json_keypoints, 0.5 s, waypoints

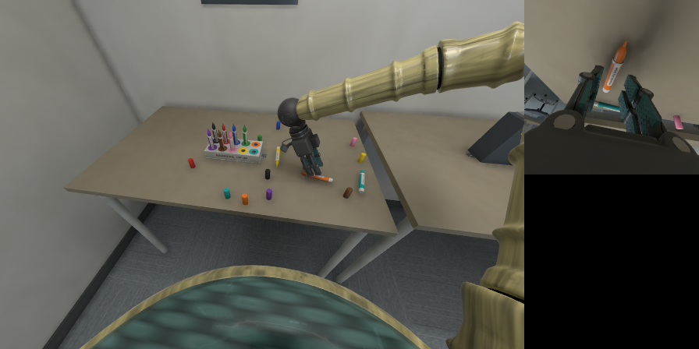R 634 -116 55, -10 -49 -87, 98 -21 0, 38. Base. Camera 130 11 517, 68 10 -72, 14 -99 0
{"arm": {"points": [645.9, -57.8, 159.0, 605.5, -110.1, 54.8, 662.1, -122.2, 54.9]}, "base": [0.0, 0.0, 0.000]}

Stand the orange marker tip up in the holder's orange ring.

{"arm": {"points": [645.9, -58.5, 134.9, 623.0, -114.4, 30.6, 643.5, -119.0, 30.7]}, "base": [0.5, 0.0, 0.000]}
